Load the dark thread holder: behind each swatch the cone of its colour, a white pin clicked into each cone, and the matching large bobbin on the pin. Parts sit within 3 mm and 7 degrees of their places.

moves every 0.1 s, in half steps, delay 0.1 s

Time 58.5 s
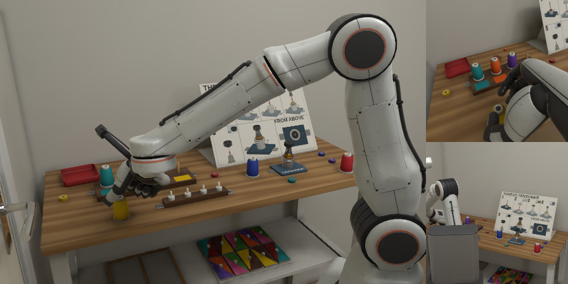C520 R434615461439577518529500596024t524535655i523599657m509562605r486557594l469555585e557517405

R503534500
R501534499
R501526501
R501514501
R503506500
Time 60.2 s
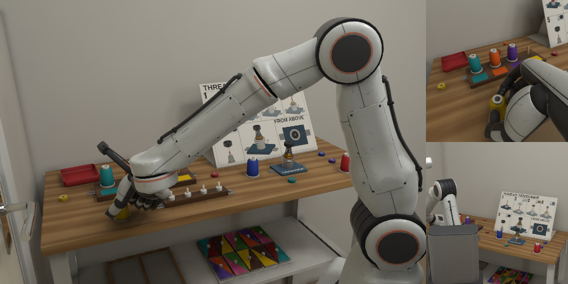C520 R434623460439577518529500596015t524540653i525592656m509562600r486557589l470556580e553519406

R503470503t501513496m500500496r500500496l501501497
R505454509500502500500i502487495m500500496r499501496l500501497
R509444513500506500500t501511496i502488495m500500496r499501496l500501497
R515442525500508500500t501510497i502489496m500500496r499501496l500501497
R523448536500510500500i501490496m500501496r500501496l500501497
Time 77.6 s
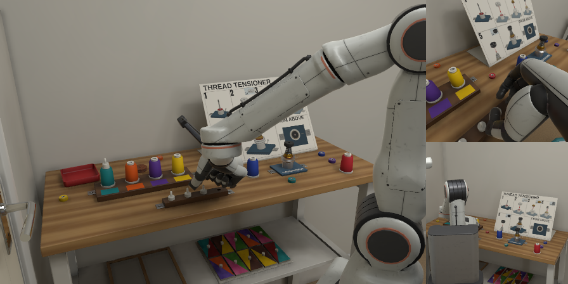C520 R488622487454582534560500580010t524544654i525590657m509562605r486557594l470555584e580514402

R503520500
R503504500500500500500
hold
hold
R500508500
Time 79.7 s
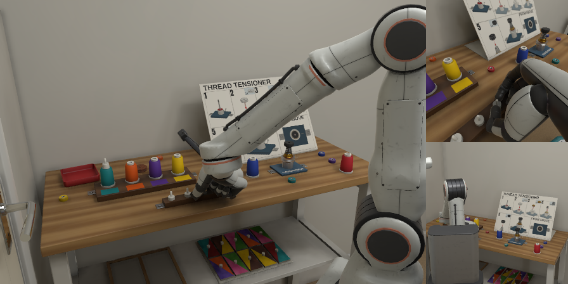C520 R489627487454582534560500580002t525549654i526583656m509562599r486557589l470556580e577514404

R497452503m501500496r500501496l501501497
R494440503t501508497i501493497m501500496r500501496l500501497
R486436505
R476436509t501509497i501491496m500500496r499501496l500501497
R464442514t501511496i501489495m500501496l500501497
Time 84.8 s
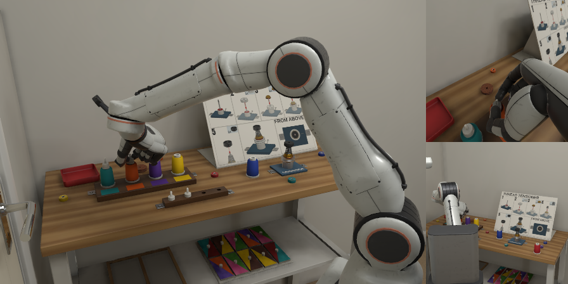C520 R433612508454582534558500581004t525549654i525583657m509565589r485561579l469560572e538528420

Rt500499500i500501500r500500499l500500501
Rt500498500i500502500r500500499l500500499
Rt500497500i500503500l501500500
Rt500497500i500503500
hold
Rt500499500m500499505r500498503l501498503
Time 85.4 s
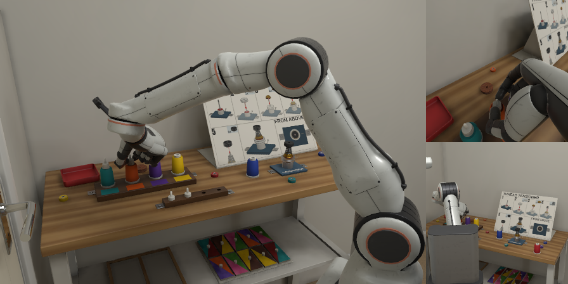C520 R433612508454582533558500581009t525545654i525587657m509565589r486561578l468560572e537528420

R503490500i499502500m500497510r500497508l501498505
R503474500m500497511r500498506l501497508
R506462497m499499510r500498510l501498507
R519460491m499500506l500500504
R539464480500498500500r500499506l501500502
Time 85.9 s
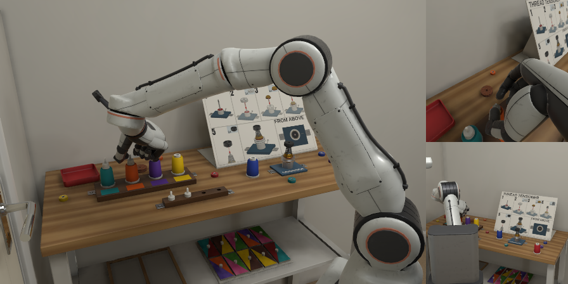C520 R434606507454582534558500581009t525545655i525589657m509561603r486557591l469556581e541526419

R563474465t499500500m500500502r500500503l501500502
R584484455500498500500l501500502
R591492451500498500500m500501502l500500502
R595498449500498500500l500499502
R591506451499498499500
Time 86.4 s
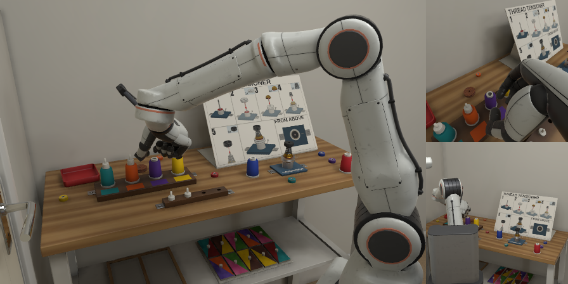C520 R455602495452581533556500583010t524545655i525589657m509562605r486557594l469556584e562516409

R582516456499496499500
R571524461
R559534467
R549546473497498497500
R537556481
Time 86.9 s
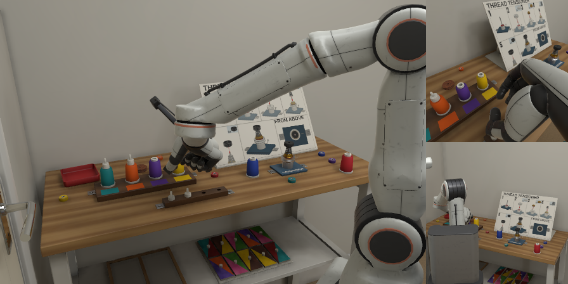C520 R474611484451582531554500584010t524545655i525589657m509562605r486557594l469555585e578514403

R527566488
R517564492
R507552496
R501532499500500500500
R503514500
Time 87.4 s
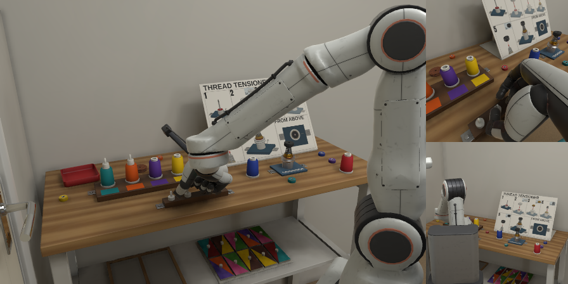C520 R477625483451582531554500584010t524545655i525589657m509562605r486557594l469555585e574514405

hold
hold
hold
R500506500
R500512500
R501514499
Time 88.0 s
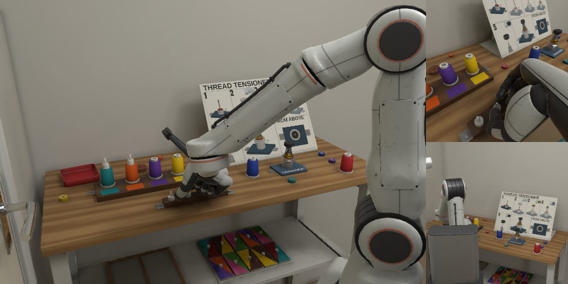C520 R477626483452582531554500584010t524545655i525589657m509562605r486557594l469555585e572515405

R501508499
hold
hold
R501500501t500503500i500497500
Rt501505500i501495500
Ri501495500
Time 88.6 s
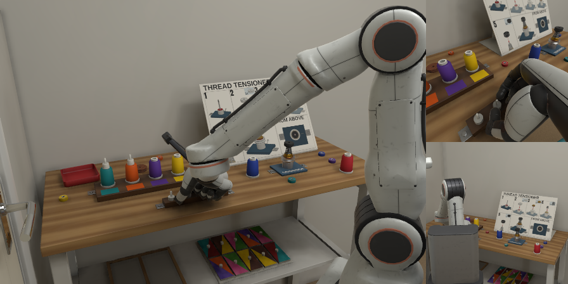C520 R477628483452582531554500584006t524547655i525587657m509562605r486557594l469555585e572515405

Rt500503500i501495500
Rt500497500i500498500
Rt500504498i500494497m500500498r500500499l501501499
Rt501511494i502488493m500499495r500500496l501501496
Rt502517492i503484491
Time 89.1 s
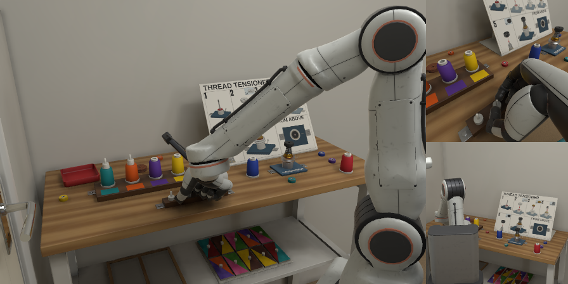C520 R477628483452582531554500584003t525548654i525583656m509562604r486557593l470556584e572515405

R501496499t501512494i502489494m500500495r500500496l501501496
R501486499t501509496i502492496m500500495r500500496l501501496
R501474501t500508497i501493497r500500496
R500458503t501508497m500500496r500501496l500501497
R498444504m500500496r500501496l500501497
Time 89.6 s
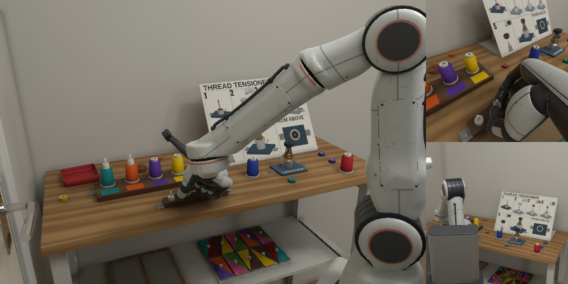C520 R477622483452582531554500584002t524549654i525583656m509561596r486557586l470557577e575514404

R494432508
R488430517500502500500i502492496m500501496r499501496l500501497
R482438525i502493497l500501497
R475448532t501509496i502491496m500501497r499502498
R466458540500502500500t501508497i501492497m500502498r500502498l500501499
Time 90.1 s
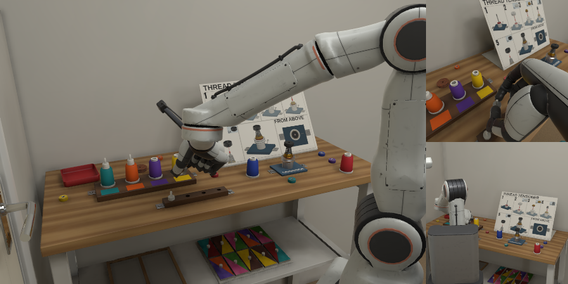C520 R474607487452582531555500584003t525549654i526583657m509562591r486558581l469559573e578514403

R460470545r500502499
R453482555501502501500t501510496i501491496r500502499
R447490563501502501500t501511495i501490495
R443498570501502501500t502512494i502489494
R443504570501502501500t502513494i503488493
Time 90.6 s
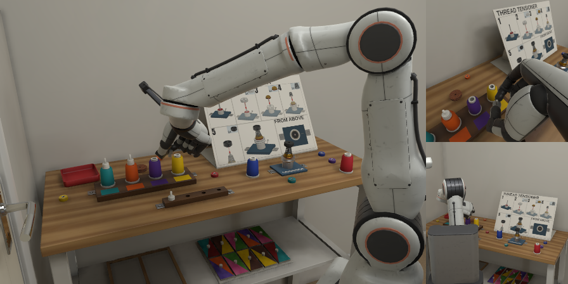C520 R461601502453583531556500583003t525549655i525583657m509564589r486561579l469560572e562517411

R451512562501502501500t502515493i503487493
R460518548t501514493
R478522529503502503500t501515493i501486493
R493522510
R500512500
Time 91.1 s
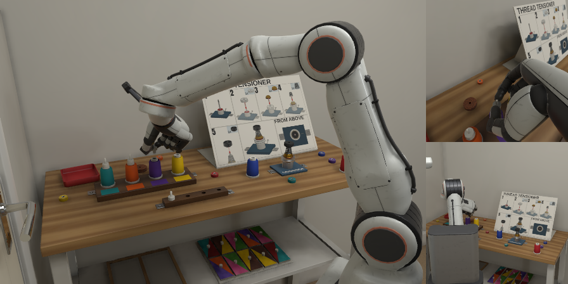C520 R450607515454583532558500582003t524549655i525583657m509564589r486561579l469560572e551521419

R501504499t502511495i502490495
Rt501507497i501493497m500500499
hold
Ri501494497
R503500497m500500501
